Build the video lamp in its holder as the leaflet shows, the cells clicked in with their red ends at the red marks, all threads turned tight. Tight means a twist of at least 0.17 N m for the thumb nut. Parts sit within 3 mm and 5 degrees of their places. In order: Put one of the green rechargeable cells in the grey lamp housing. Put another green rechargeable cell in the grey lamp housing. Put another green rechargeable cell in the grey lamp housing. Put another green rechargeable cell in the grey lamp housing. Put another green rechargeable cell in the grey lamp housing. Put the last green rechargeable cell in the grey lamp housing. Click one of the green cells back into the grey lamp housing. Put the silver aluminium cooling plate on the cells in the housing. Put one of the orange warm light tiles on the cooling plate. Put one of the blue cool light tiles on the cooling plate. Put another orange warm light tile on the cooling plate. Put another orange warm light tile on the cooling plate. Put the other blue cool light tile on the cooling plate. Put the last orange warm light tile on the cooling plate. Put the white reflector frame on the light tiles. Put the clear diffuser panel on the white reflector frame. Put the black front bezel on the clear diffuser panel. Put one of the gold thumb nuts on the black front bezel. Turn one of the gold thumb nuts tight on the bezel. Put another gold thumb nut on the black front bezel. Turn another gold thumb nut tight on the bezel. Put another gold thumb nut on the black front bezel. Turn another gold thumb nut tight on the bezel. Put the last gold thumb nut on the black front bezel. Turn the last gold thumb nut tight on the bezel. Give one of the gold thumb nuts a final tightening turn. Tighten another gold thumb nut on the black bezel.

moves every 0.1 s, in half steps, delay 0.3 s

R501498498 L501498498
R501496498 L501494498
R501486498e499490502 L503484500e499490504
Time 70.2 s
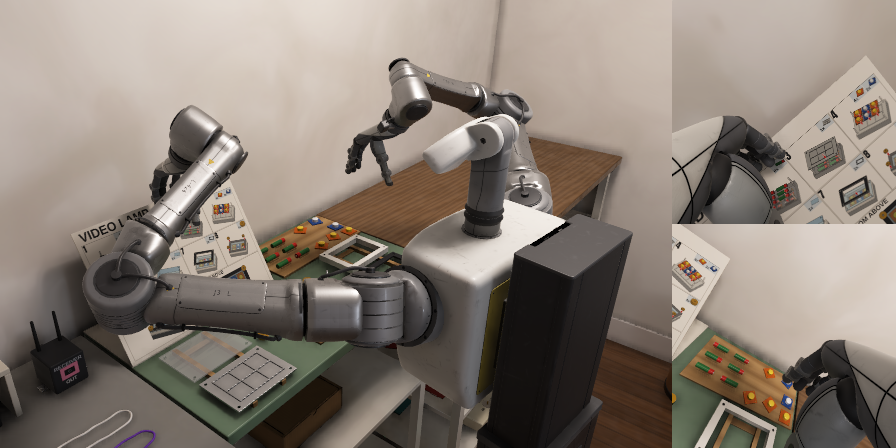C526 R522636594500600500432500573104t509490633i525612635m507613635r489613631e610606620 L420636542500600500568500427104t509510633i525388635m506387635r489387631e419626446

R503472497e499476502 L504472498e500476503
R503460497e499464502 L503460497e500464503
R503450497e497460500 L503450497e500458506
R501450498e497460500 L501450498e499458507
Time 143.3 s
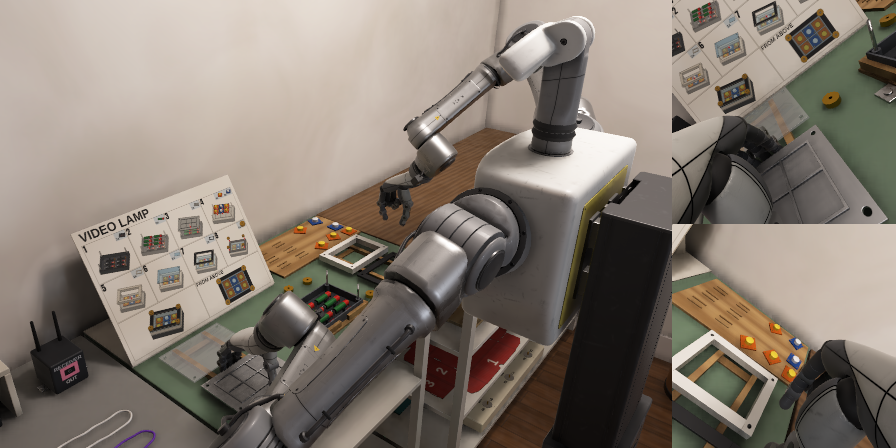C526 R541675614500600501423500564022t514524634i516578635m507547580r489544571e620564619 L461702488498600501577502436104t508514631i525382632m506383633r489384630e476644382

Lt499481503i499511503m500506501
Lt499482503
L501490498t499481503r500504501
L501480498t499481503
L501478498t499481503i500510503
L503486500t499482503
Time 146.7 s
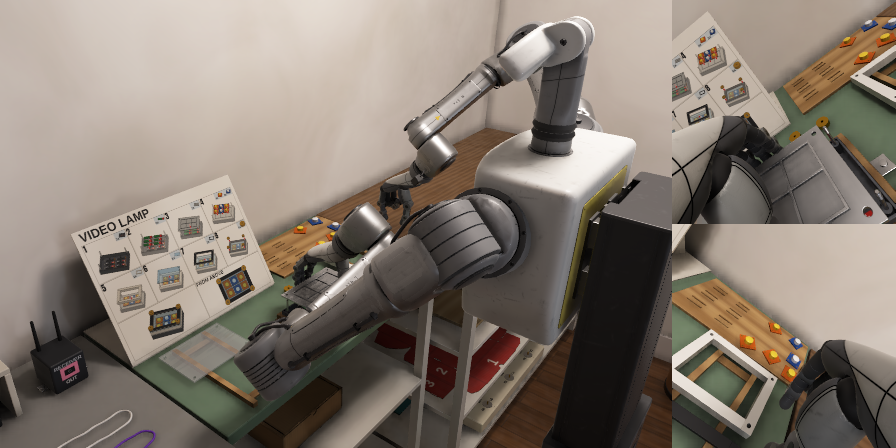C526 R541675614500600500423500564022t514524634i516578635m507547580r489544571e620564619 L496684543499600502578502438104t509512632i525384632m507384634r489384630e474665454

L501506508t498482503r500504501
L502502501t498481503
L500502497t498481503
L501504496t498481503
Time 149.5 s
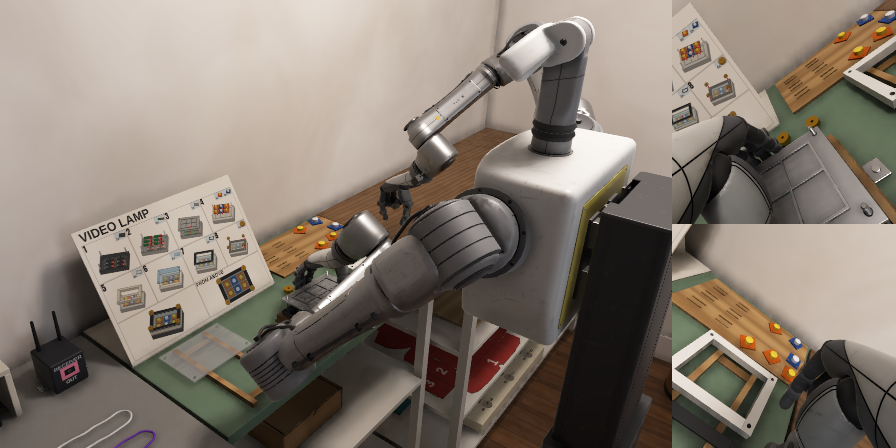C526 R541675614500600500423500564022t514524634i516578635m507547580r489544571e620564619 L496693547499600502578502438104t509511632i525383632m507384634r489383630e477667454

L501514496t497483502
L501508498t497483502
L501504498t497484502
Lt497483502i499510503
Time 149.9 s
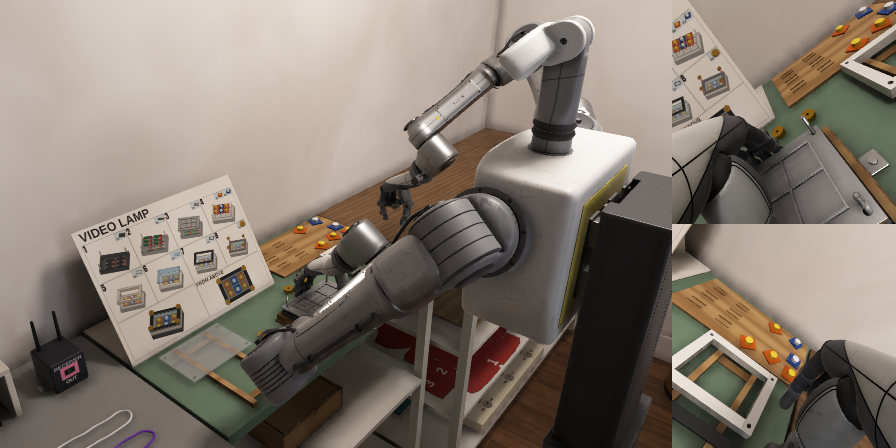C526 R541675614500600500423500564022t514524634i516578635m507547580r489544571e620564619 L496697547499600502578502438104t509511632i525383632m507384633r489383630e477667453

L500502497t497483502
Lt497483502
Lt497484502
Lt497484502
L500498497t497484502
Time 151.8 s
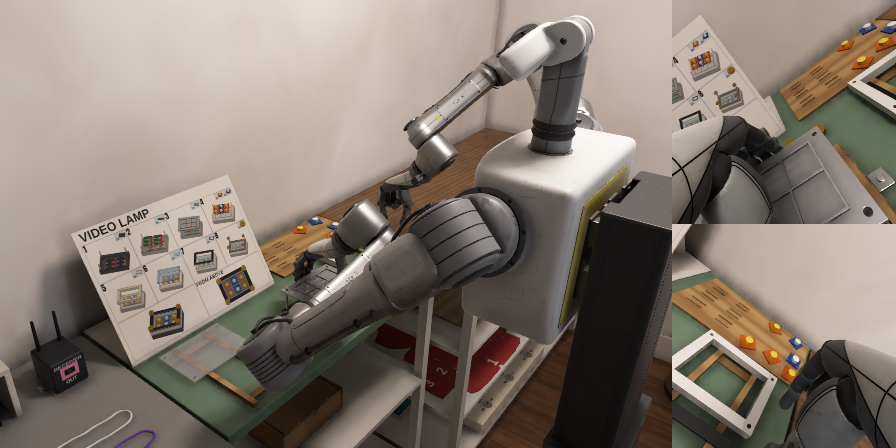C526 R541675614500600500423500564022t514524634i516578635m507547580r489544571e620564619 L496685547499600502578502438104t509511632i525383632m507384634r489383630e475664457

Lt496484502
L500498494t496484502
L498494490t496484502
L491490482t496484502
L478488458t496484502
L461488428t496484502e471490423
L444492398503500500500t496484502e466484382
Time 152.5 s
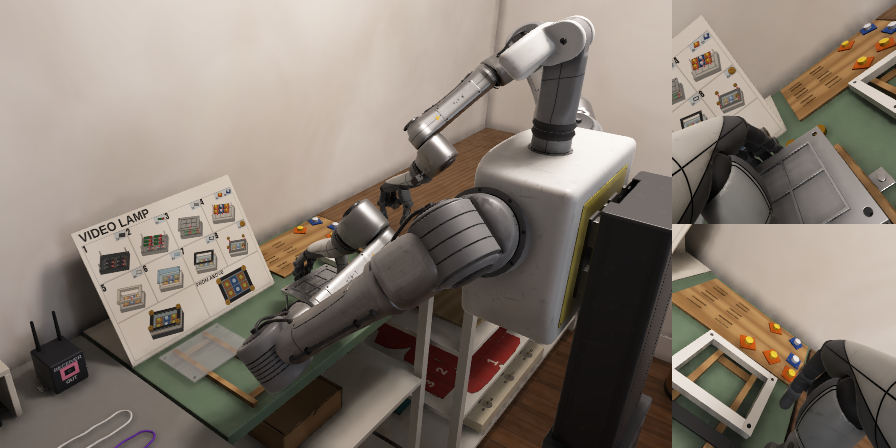C526 R541675614500600500423500564022t514524634i516578635m507547580r489544571e620564619 L496684546499600502578502438104t509511632i525383632m507384634r489383630e474664456

L433494378t496484502e469474351
L428498369t496484502e478460333
L429498370500500500500t496484502e489446329
L439500386t496484502r500505501e498442344
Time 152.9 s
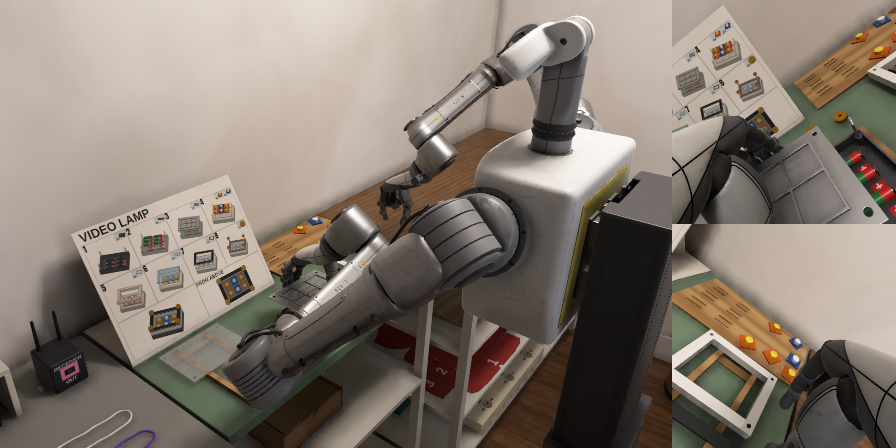C526 R541675614500600500423500564022t514524634i516578635m507547580r489544571e620564619 L486683530499600503578503437104t509511632i525383632m507384634r489383630e468661432

L448502404500500500500t496484502e529472373
L451506415t496484502e579534394
L454518415500498500500t496484502e584530400
L459532421t496484502
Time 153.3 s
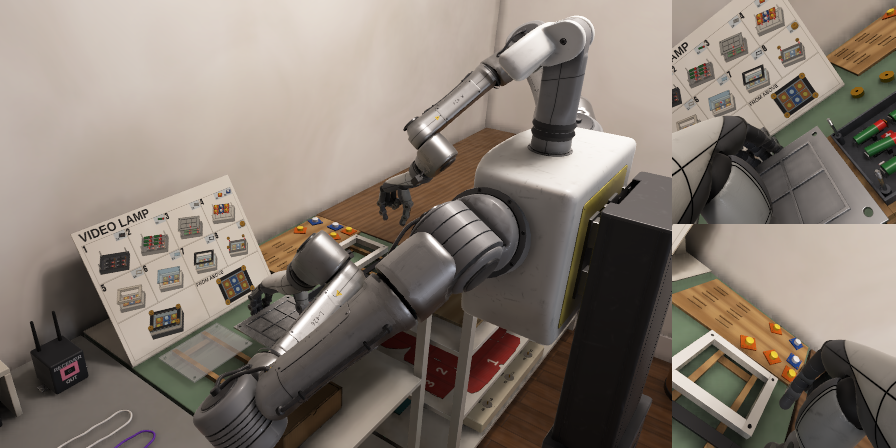C526 R541675614500600500423500564022t514524634i516578635m507547580r489544571e620564619 L472683504500600504578503437104t509511632i525383632m507384634r489383630e470651399

L473540448t496484502
L487546476t496484502
L496548492t496484502i499509503
L501548498t496484502
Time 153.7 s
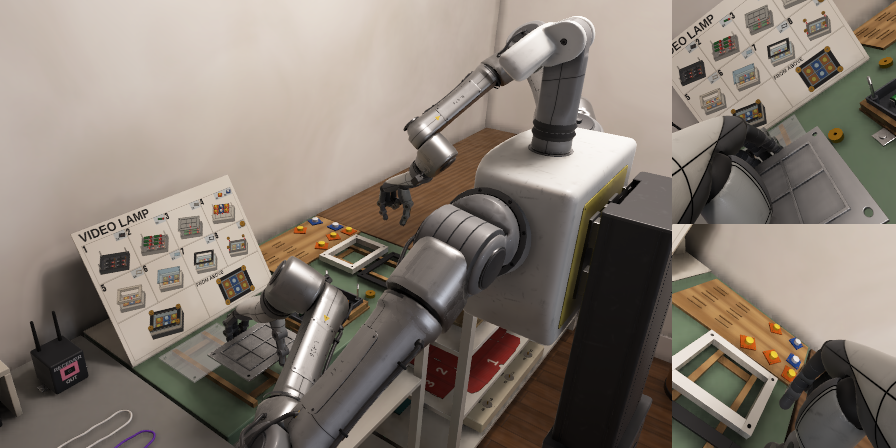C526 R541675614500600500423500564022t514524634i516578635m507547580r489544571e620564619 L463688487500600504578502438104t509511632i525383632m507384634r489383629e484653380

L503542500t496484502
L504532498t496484502
L503520497t496484502
L501508498t496484502
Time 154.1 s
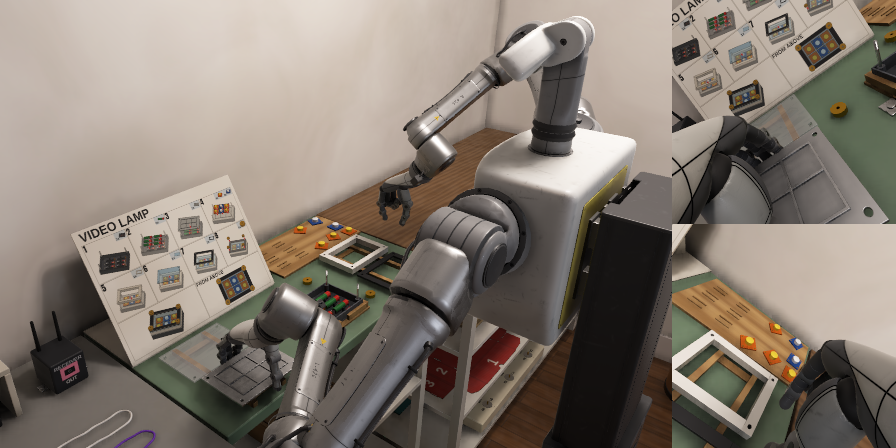C526 R541675614500600500423500564022t514524634i516578635m507547580r489544571e620564619 L462698486500600504578502438104t509511632i525383632m507384634r489383629e488656379

L503502500t496484502
Lt496484502
Lt496484502
Lt496484502
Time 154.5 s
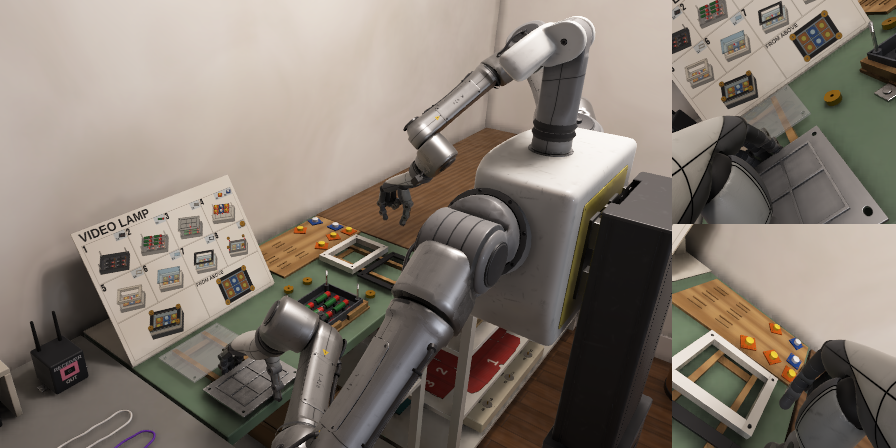C526 R541675614500600501423500564022t514524634i516578635m507547580r489544571e620564619 L462702486500600504578503438104t509511632i525383632m507384634r489383629e490658379

Lt497489502i500507502m500506501r500503501
Lt499497501i500502501m500502501r500501500
L501498498t500501500i500499500m500499500r500499500
Lm500499499r500499499
L501496498t500499500i500499499m500499499r500499499
L501490498t500500499i500499499m500499499r500499499
L503476503t500502497i500497497m500497497r500496498
L507456516t499508495i500494496m500493495r500494496
L516440534i500496497m500494496
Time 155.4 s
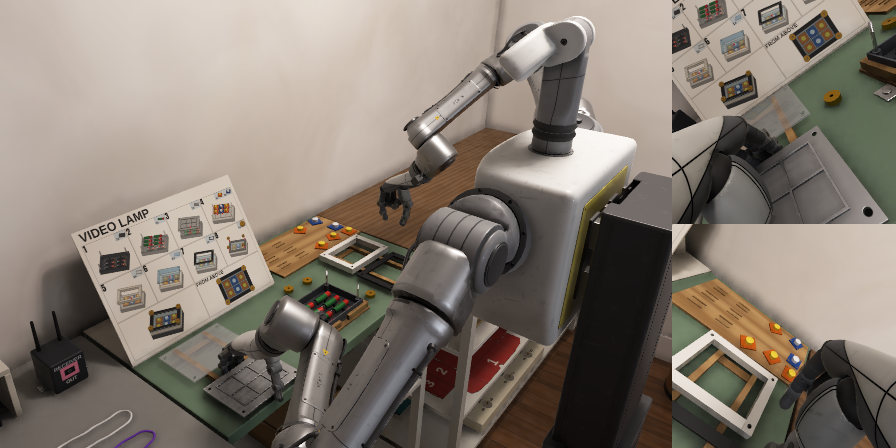C526 R541675614500600500423500564022t514524634i516578635m507547580r489544571e620564619 L462702486500600504578502438104t508513631i525381632m507382633r489382628e490658379

L528432557t499505498e454514571
L533434570
L529452561
L521472541t500501500
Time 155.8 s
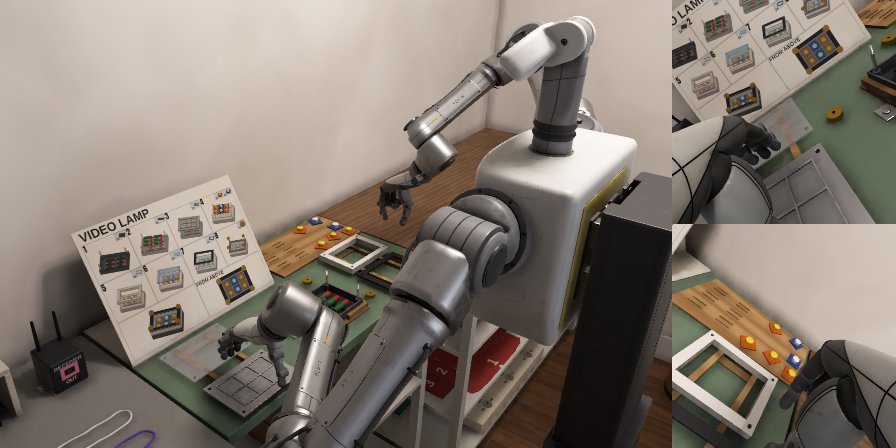C526 R541675614500600501423500564022t514524634i516578635m507547580r489544571e620564619 L464692491500600504578503438104t508519627i525376628m507376628r489376625e483659387

L510486519
hold
hold
hold
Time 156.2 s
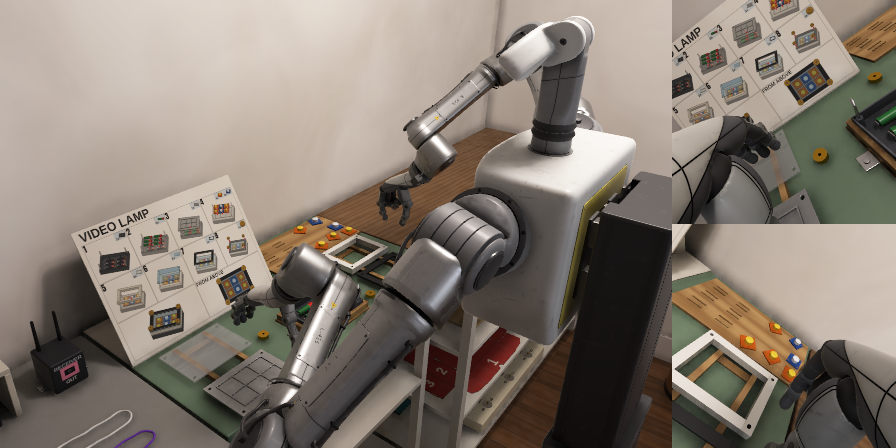C526 R541675614500600500423500564022t514524634i516578635m507547580r489544571e620564619 L469684502500600504578503438104t508521627i525376628m507375628r489376624e478662401

hold
hold
hold
L503500500
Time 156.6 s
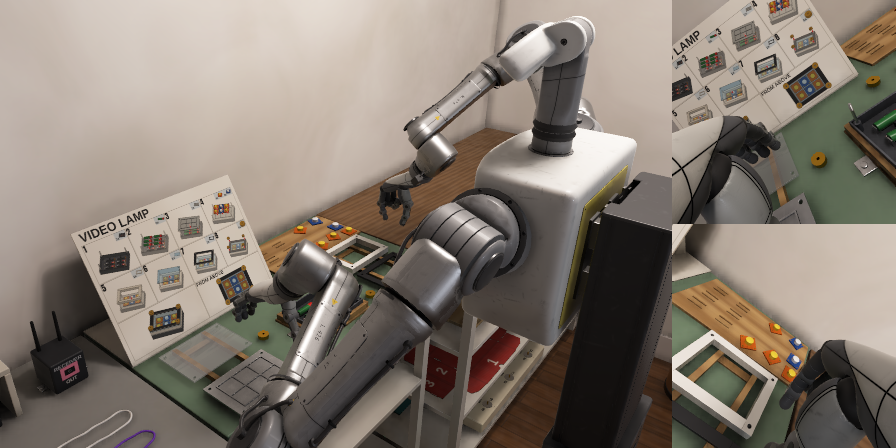C526 R541675614500600500423500564022t514524634i516578635m507547580r489544571e620564619 L469683503500600504578503438104t508521627i525376628m507375628r489376624e478662401

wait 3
Li499501501m500502501
Lt500497502i496504503m499519502r499511503
Lt501493505i494508505m498558488r498542500
Lt501490506i493510505m499567468r499571475
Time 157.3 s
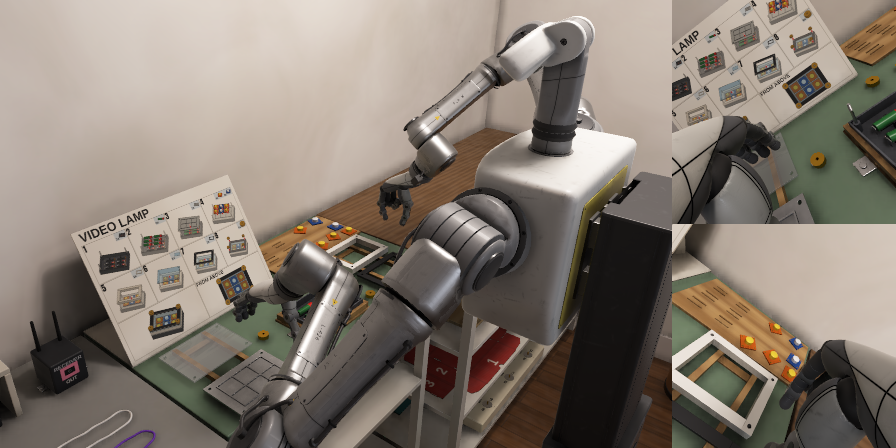C526 R541675614500600500423500564022t514524634i516578635m507547580r489544571e620564619 L469684503500600504578503438104t508521627i525376628m507376628r489376624e478662401

Lt501491504i495508503m501549454r500563450
Lm502521465r504534455
Li499502501
Lr500501493
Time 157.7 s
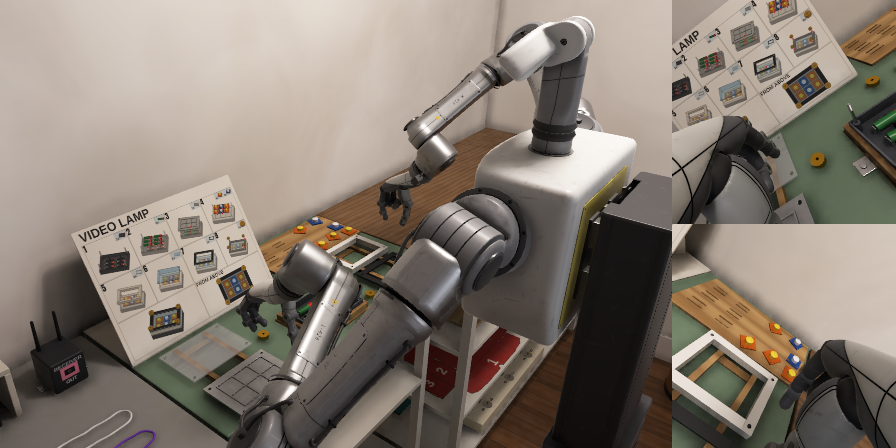C526 R541675614500600500423500564022t514524634i516578635m507547580r489544571e620564619 L469684503500600504578503438080t508512632i517386634m506447598r488448600e478662401

Lr500500494
hold
Rt501506501i500508500m500500504r500500501
Rt505531497i500534497m499504525r500499514
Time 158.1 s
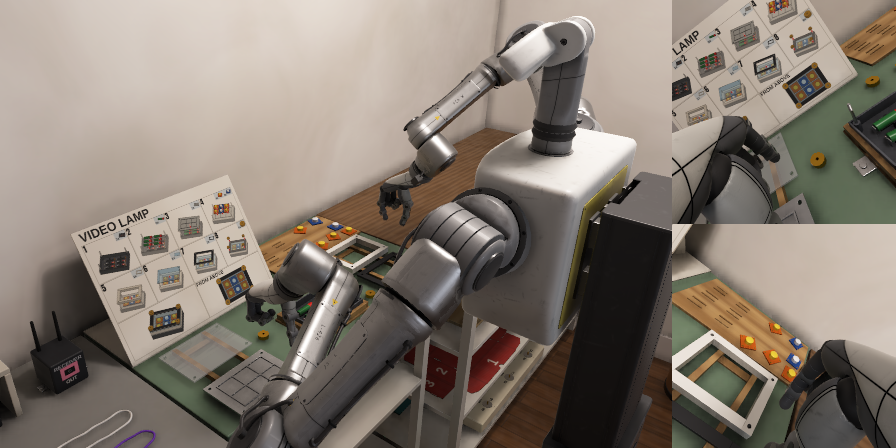C526 R541675614500600500423500564022t514524634i516578635m507547580r489544571e620564619 L469684503500600504578503438073t509510633i516388634m507453581r489456575e478662401

Rt510556486i506556486m496544553r497518546
Rt513563474i510557477m497602536r493571554
Rt511551469i509537478m497606503r493604522
Rt506526481i507517487m503566479r495591485
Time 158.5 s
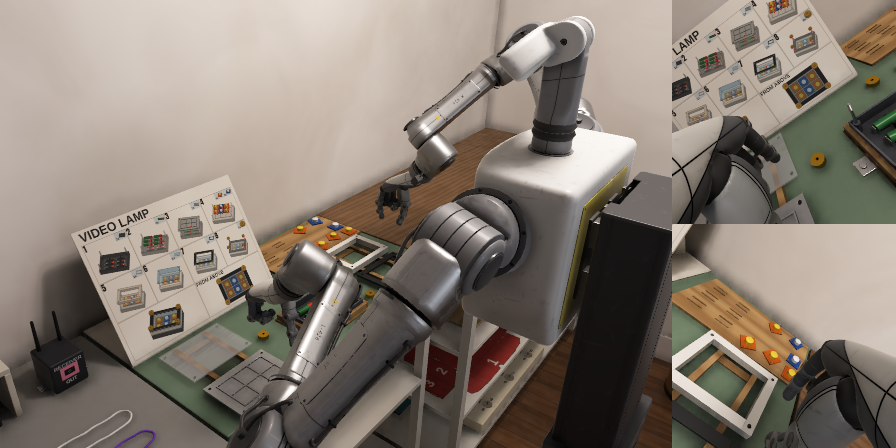C526 R541675614500600500423500564013t519554632i517612632m505555612r489543592e620564619 L469684503500600504578503438073t509510633i516388634m507453581r489457572e478662401

Rt502508493i504509492r499537483
Rt500501498i499497504m502504496r500509493
Rt498491500i491467523m499473515r501483511
Rt496474496i490431530m499415512r503436517
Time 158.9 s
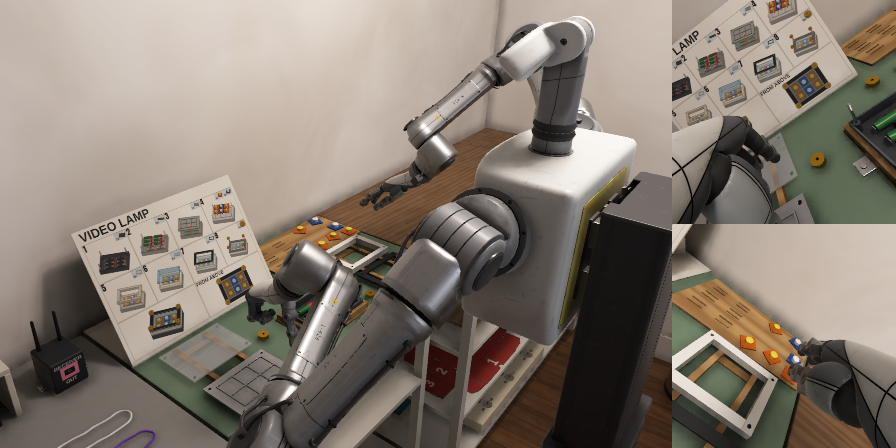C526 R541675614500600500423500564038t530601605i528651609m504659616r481651611e620564619 L469684503500600504578503438073t509510633i516388634m507453581r489457572e478662401

Rt494454486i494418518m502394472r506401485
Rt494456483i499437503m503425450r507418450
Ri501467497m503474460r503462447
Rt499490493
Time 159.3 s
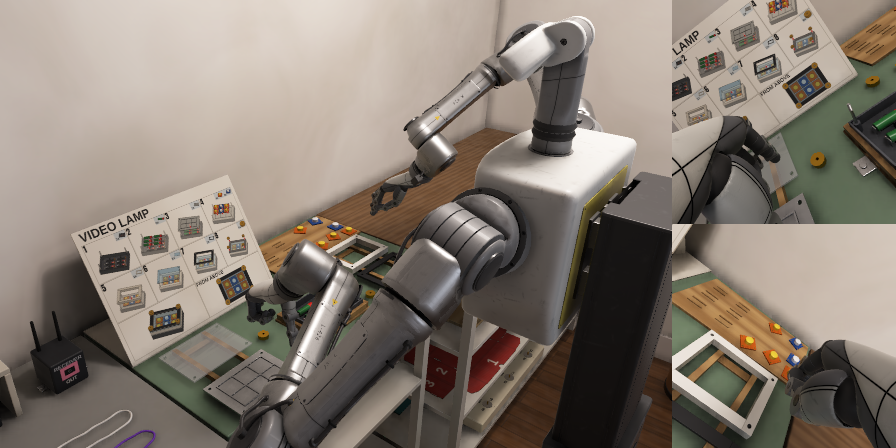C526 R541675614500600500423500564000t525574604i517590639m504573625r486581626e620564619 L469684503500600504578503438073t509510633i516388634m507453581r489457572e478662401

Rt500496498i500494498m500499494r500500491
Rm500500495
R501498498i500495499
Ri501497499
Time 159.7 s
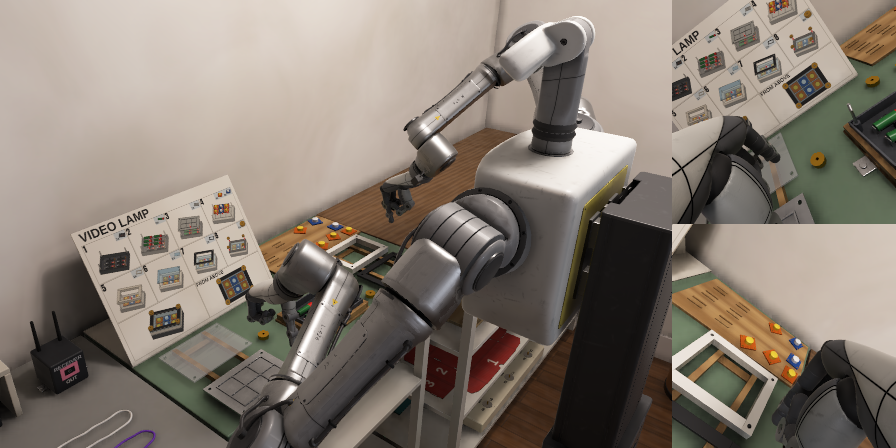C526 R541675614500600500423500564000t523548587i518556636m507547584r489543573e620564619 L469684503500600504578503438073t509510633i516388634m507453581r489457572e478662401

Ri500499500
hold
hold
hold
hold
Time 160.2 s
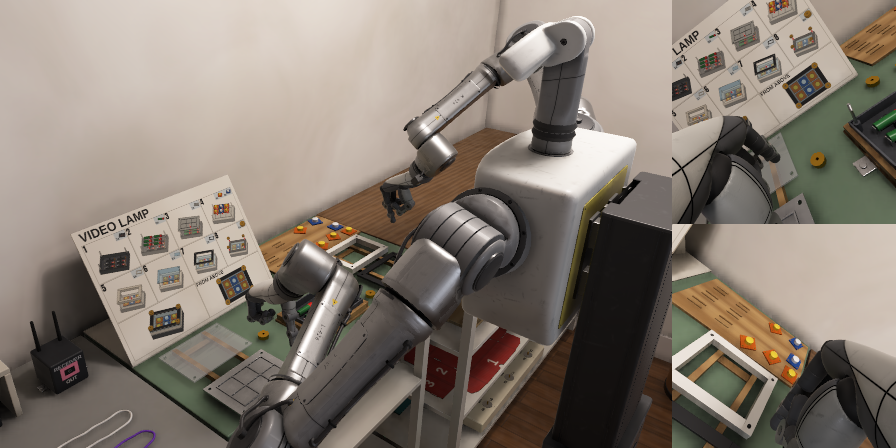C526 R541675614500600500423500564000t522547587i519552634m507547580r489543571e620564619 L469684503500600504578503438073t509510633i516388634m507453581r489457572e478662401

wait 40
R500498494500498503500 L501494498t501494501i500506501
R496498489500494503500 L503490500t501491501i500509501
R486498473502486504500 L506486505502502501500t502489501i500511501
R473498454502478510500 L511484515t502490500i500510500
R459500431503466515500 L521484528503504500500t502490500i500510500
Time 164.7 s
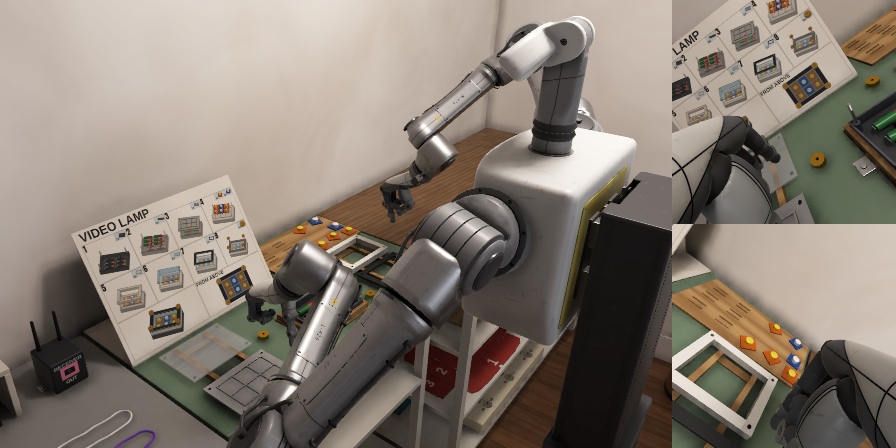C526 R541675613499600500422499563000t522547587i519552635m507547580r489543571e620565619 L469683503500600504578503438068t509506634i516392635m507453581r489457572e478662401

R447500411503456518500 L529488543504506501500t502490500i500510500
R437502398500448521500e473550514 L537494555504508501500t502490500i500511500
R434502392496444523500e490576518 L544498563504508501500t502490500i500511500
R432502391495440525500e489588517 L547498566503508503500t502491500i500511500
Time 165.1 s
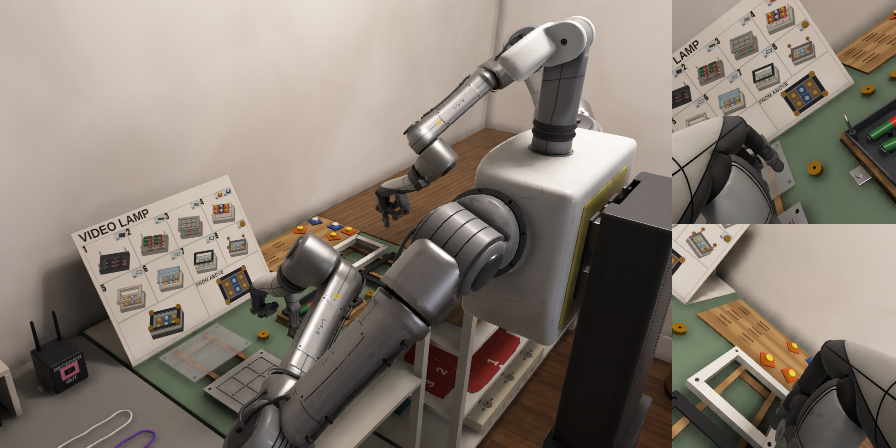C526 R533675602491600501412492546000t522547587i519552635m507547580r489543571e616569620 L472680507500600506577504436047t511493634i516406636m507453581r489457572e477664409

R431500392492440525500e477588512 L548498567506510502500t501492500i500511500
R430500394489442525500e461582506 L547498566506510502500t501493500i500511500
R430502397488442524500e442570501 L544500563504508501500t501493500i500511500
R437510408489448519500e429550495 L540500555504508501500t502491500i500506500
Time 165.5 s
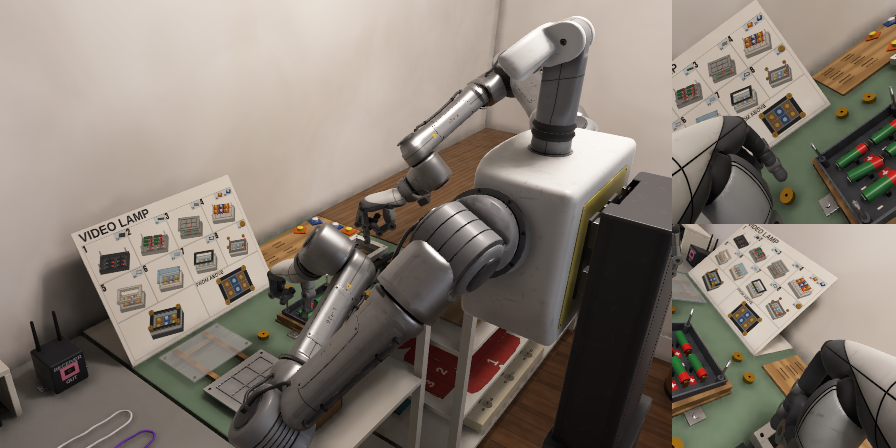C526 R519676579477597493403478507000t522547587i519552635m507547580r489543571e611584623 L481680521498600508573507432028t513481634i516420636m507453581r489457572e477669424

R447518424489458517500e418532489 L534500547504508501500t501490500i500506500
R461528444490470512500e429530488 L524508533504506501500t500499500i501505499m500500499r500500499
R477534465494480508500 L516516519t500494498i501511497m500500498r500500498
R489540483 L509524508t500499500i500501500m499500500r501500500
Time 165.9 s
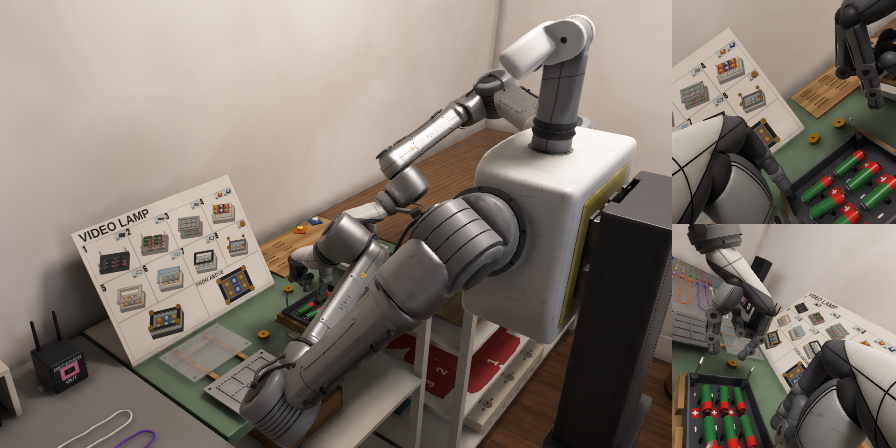C526 R504678558470592476411464472000t522547587i519552635m507547580r489543571e597595622 L490680535497599511568510428013t515471634i517431636m507453581r489457572e479672437

R498540493 L506528502t500497501i499497501m500500501
R501538498500500500500 L501532498t500498501i499495501m500500501r500500501e507502480
R501532498 L500528497t500496499i500503499e504500480
R500522497 L500520497t500498500i500499500e503502487
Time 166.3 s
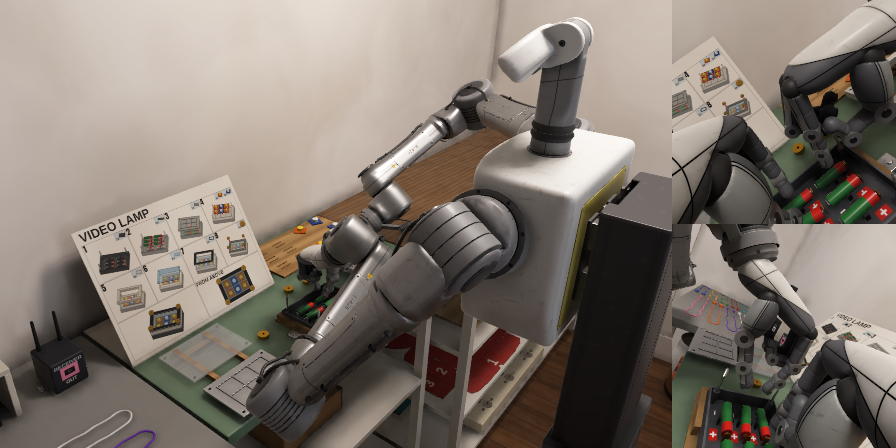C526 R499685552470590468417459463000t522547587i519552635m507547580r489543571e591602621 L493684539497599513567511426005t516467634i517438635m507453580r489457571e482674438

R501510498 L503512497e502504494
R501502498 L501504498
R501500498
L501498498
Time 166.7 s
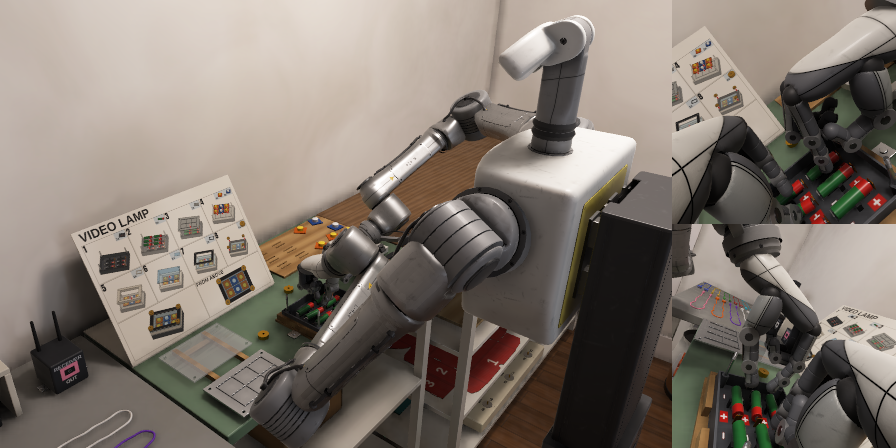C526 R500691552470590468417459463000t522547587i519552635m507547580r489543571e590606620 L493690539498599513567511426003t516464634i517436635m507453580r489457572e483674436

hold
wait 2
R498498496 L500498500498500499500
R495500493 L497498503494500495500
R494504492 L492498509491500492500
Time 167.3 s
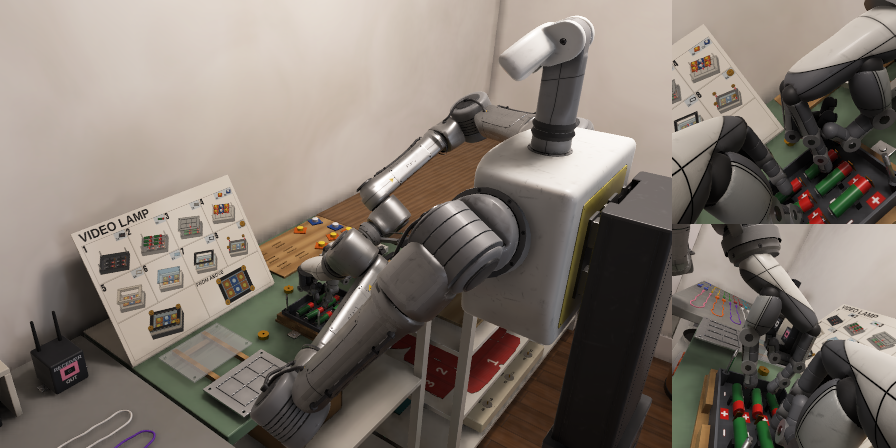C526 R500692552470590468417459463000t522547587i519552635m507547580r489543571e590607620 L493690539498599513567511426004t516464635i517435635m507453580r489457572e483674436

R495510493 L491500511486500491500
R497514495 L492504509488500493500
R500514497 L496512507492500494500
R501514498 L499520502
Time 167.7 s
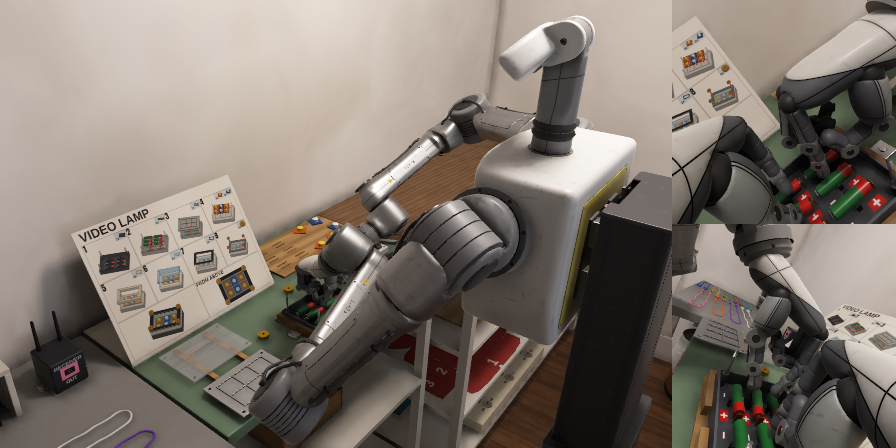C526 R498693551470590468417459463000t522547587i519552635m507547580r489543571e589608619 L491690541502600506567503426004t516464635i517435635m507453580r489457572e481673440

R501514498 L501524498498500499500
R503514497 L501524498
R503514497500500500500 L501524498
R501516498 L500518497
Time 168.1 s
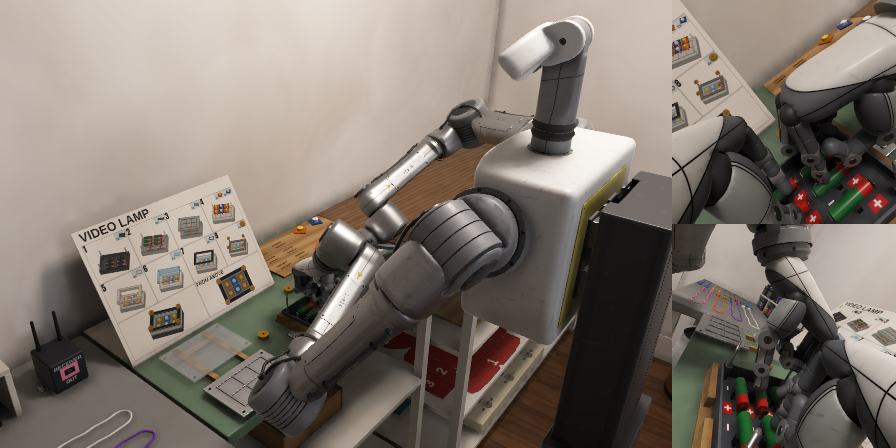C526 R498696551470590468417459463000t522547587i519552634m507547580r489543571e589611619 L491694541506600502567498426004t516464635i517435635m507453580r489457572e482673441

R500516497 L498510499t500501500
hold
Lt500503500
Lt500504500
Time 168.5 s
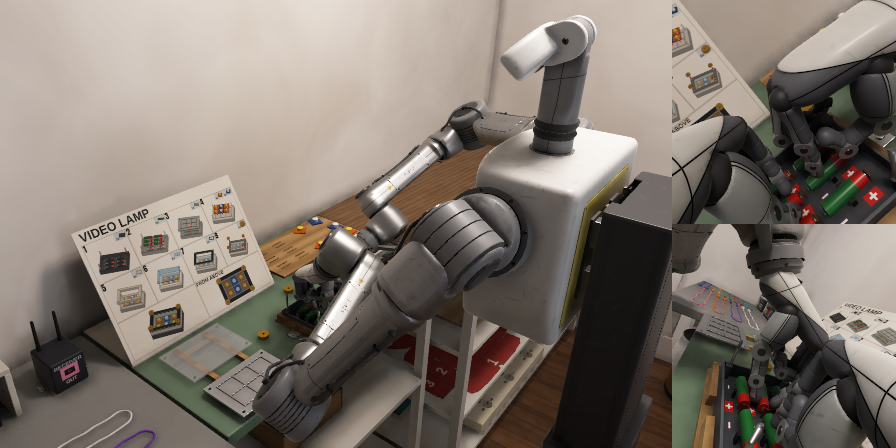C526 R498696551469589468417458463000t522547587i518553635m507547580r489543571e589612619 L491697541506600502567498426002t516462634i517435635m507453580r489457572e483674440

hold
R500516497i500498499 Lt499504501
R500518497 L500506497498500499500
R500520497 L500508497497500497500t499504502
R500524497i501497499 L498510499492500494500t499505502
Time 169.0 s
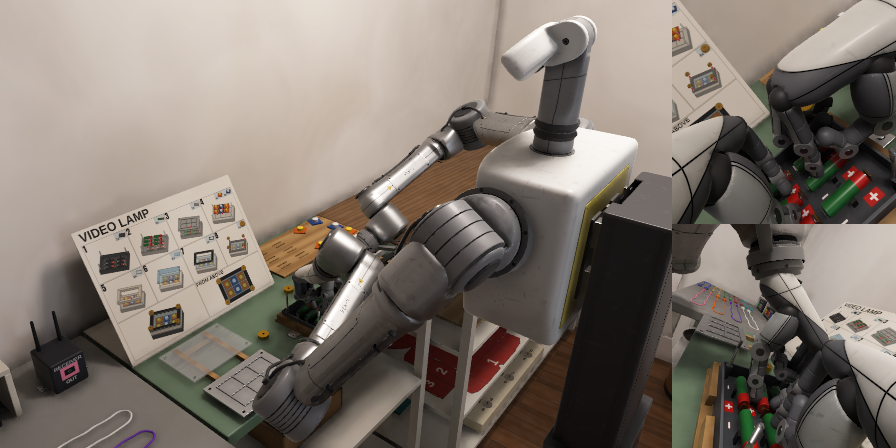C526 R498696551469589467417458463000t522547587i518552635m507547580r489543571e589612619 L491697542506600502567498426003t516463633i517435635m507453580r489457572e483674440

R500526497i501495498 L497512500489500491500
R500528497 L497514500491500492500
R501530496i500497499 L498514499494502495500t499506502
Ri501495499 Li499497501
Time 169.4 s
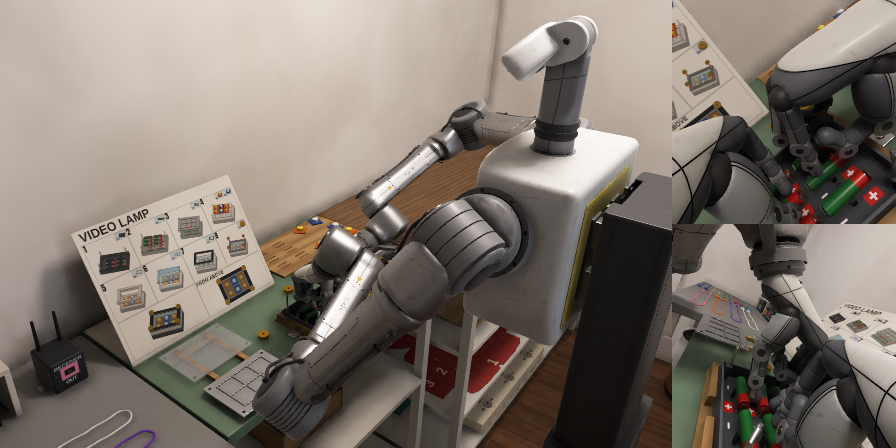C526 R498696551468589467417457463000t522547587i519553635m507547580r489543571e589612619 L491698542509600499567493426002t516462634i517436635m507453580r489457572e482673442

Lt499507501
Ri501496499 Lt499507501i499496501
Ri500498499 Li499495501
R501528496i500498499 Lt500496499i501504499
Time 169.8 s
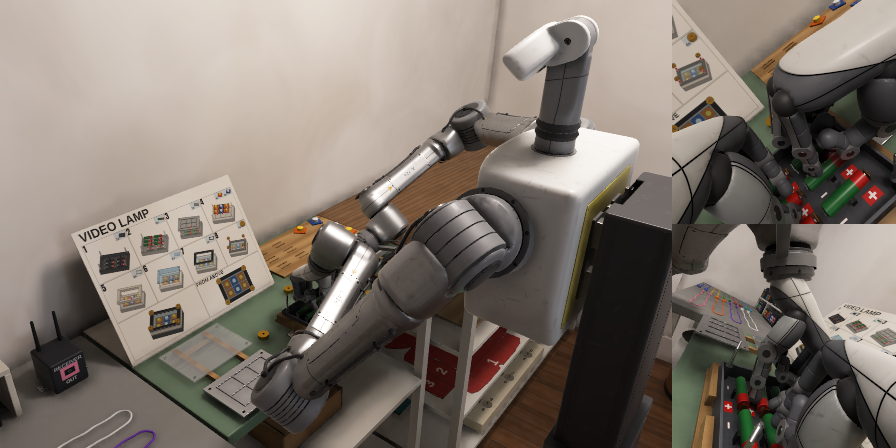C526 R498696551468589467417457464000t522547587i519553635m507547580r489543571e589612619 L491698542512599495566488426002t516463634i517437635m507453580r489457572e481673443

Ri500496499 Lt502475491i504522491m500500497r500500497
Lt505460479i508537478
Ri501493497 Lt506455474i509541473m500500496r500500497
Ri501495498 L500510497t506456474m500500497r500500497
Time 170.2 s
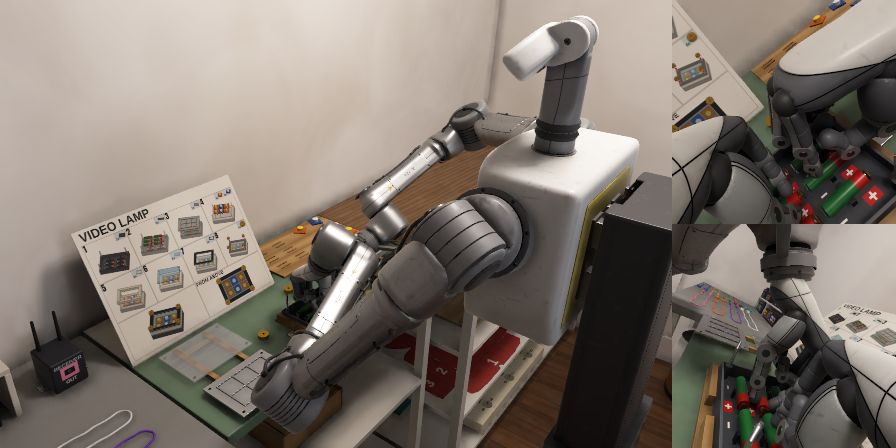C526 R498696551468589467418457464000t522547587i518553635m507547580r489543571e589612619 L491698542512599495566488426001t516462634i517438635m507453580r489457571e481673443

Lt506456475m500500497r500500497
Ri500498499 Lt506457475m500500497r500500497
Lt506457475m500500497r500499497
Lt506457475m500500497r500499497
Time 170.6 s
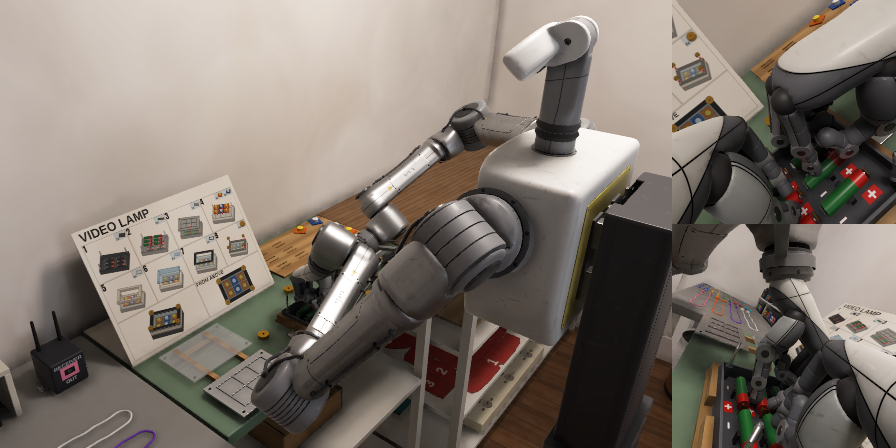C526 R498696551468589467418457464000t522547587i518553635m507547580r489543571e589612619 L491698542512599495566488426000t517460633i518439634m507453576r489457567e481673443

Ri500499500 Lt506457475m500500497r500499497
Ri501493498 Lt506457475m500500497r500499497
Ri500497499 Lt506457475m500500497
Ri501493497 Lt506457475m500499497r500499499
